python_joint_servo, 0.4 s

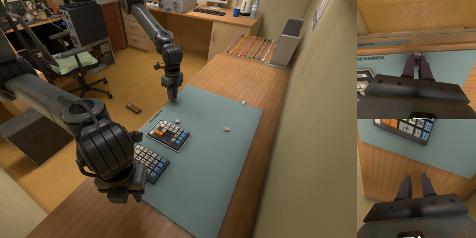R joints -14 2 -1 108 19 -94 43, 348 -270 100, 0 0 -100, 87 49 0, 28. L joints -38 16 -15 115 -11 -74 18, 169 201 34, 0 0 -100, 24 97 0, 16. Torso joints 627. Base. Camera 526 -348 537, -35 61 -71, 85 52 2
right.servo_j([-0.241, 0.026, -0.019, 1.886, 0.332, -1.649, 0.747])
right.gripper.move(0.028)
left.servo_j([-0.671, 0.285, -0.263, 2.006, -0.190, -1.284, 0.316])
left.gripper.move(0.016)
torso.move(0.627)
base.move(0.000, 0.000, 0.000)

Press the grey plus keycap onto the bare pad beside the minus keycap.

right.servo_j([-0.240, 0.027, -0.019, 1.885, 0.332, -1.649, 0.747])
left.servo_j([-0.599, 0.318, -0.337, 2.077, -0.328, -1.403, 0.175])
left.gripper.move(0.010)
